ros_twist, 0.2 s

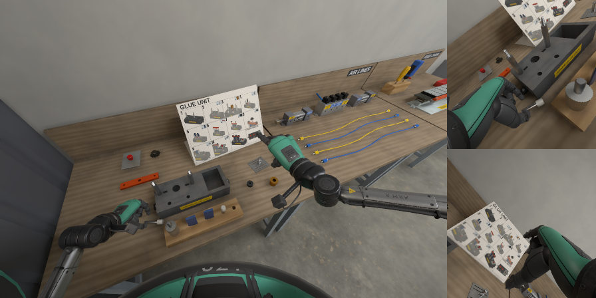R 444 -157 255, 70 11 -71, 61 44 67, 71, tips 15 -12 123, 15 105 124, 6 43 75, -10 40 66, -21 39 60. L 301 268 59, 0 -17 -99, -100 0 0, 16, tips 15 -26 124, 15 -69 126, 6 -44 75, -10 -41 66, -22 -39 60. Base. Head -2 47. Camera 82 -3 656, 68 -2 -74, -3 -100 0

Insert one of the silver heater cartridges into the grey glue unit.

right_twist: {linear: {x: 0.000, y: 0.000, z: 0.000}, angular: {x: 0.00, y: 0.00, z: 0.00}}
right_gripper: {position: 0.071}
right_thumb: {thumb_x: 0.000, thumb_y: 0.000, thumb_z: 0.000}
right_index: {index_x: 0.000, index_y: 0.000, index_z: 0.000}
right_middle: {middle_x: 0.000, middle_y: 0.000, middle_z: 0.000}
right_ring: {ring_x: 0.000, ring_y: 0.000, ring_z: 0.000}
right_little: {little_x: 0.000, little_y: 0.000, little_z: 0.000}
left_twist: {linear: {x: 0.019, y: -0.015, z: -0.078}, angular: {x: -0.04, y: 0.04, z: -0.08}}
left_gripper: {position: 0.016}
left_thumb: {thumb_x: 0.000, thumb_y: 0.000, thumb_z: 0.000}
left_index: {index_x: 0.000, index_y: 0.000, index_z: 0.000}
left_middle: {middle_x: 0.000, middle_y: 0.000, middle_z: 0.000}
left_ring: {ring_x: 0.000, ring_y: 0.000, ring_z: 0.000}
left_little: {little_x: 0.000, little_y: 0.000, little_z: 0.000}
cmd_vel: {linear: {x: 0.000, y: 0.000}, angular: {z: 0.00}}
head: {pan: 0.00, tilt: 0.00}
